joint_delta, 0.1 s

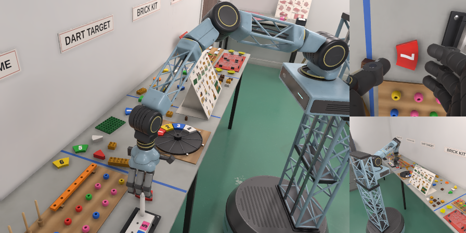R joints -10 73 40 69 -48 54 -18, 775 424 58, -1 1 -100, 27 96 1, 57, tips 0 -41 176, 30 39 178, 0 39 179, -30 39 178. Torso joints 633. Base. Camera 706 1174 826, -2 -85 -53, -100 -1 6

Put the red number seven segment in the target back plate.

R503507505502487493505501t500500500i500500500m500500500r500500500 B500500500
